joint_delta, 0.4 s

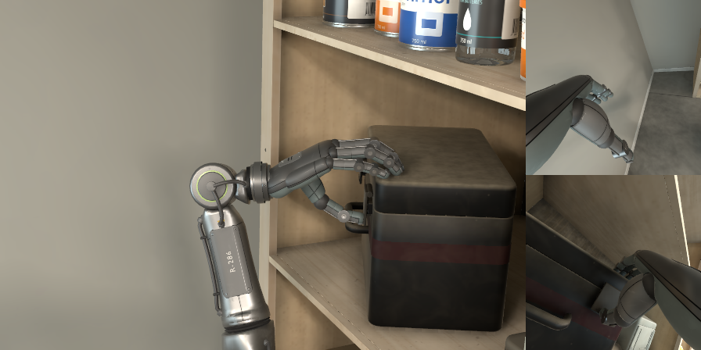R joints 61 26 108 -61 -99 17, 665 -485 196, 29 -81 -51, 17 -48 86, 86, tips 18 14 147, 26 117 148, 5 118 149, -14 117 144, -32 106 128. L joints 37 134 84 130 -93 6, 344 570 328, 0 0 -100, -100 0 0, 114, tips 18 13 147, 25 -124 148, 5 -125 149, -15 -125 145, -33 -123 122. Torso joints 896. Camera -608 -831 631, 88 37 -30, 39 -92 1

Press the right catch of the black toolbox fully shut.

R534516468530429499486t500503501i499479502m500481500r500498500l500494501 L485513497513510495500 T498
